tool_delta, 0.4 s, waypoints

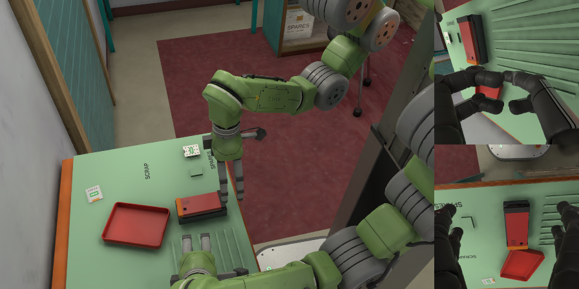R 10 714 568, 0 100 0, 18 0 -98, 126, tips 18 -74 147, 18 74 147, -18 74 147, -18 -74 147. L -52 738 348, -6 77 64, 7 64 -76, 0, tips 0 1 147, 18 -11 108, -18 -11 109, -18 11 109. Base. Camera 1664, -1 73 68, 100 2 0

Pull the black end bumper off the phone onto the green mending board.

R470504501500500504493t500508500i500492500m500492500r500508500 L499501500t500500500i500500500m500500500r500500500 B500500500
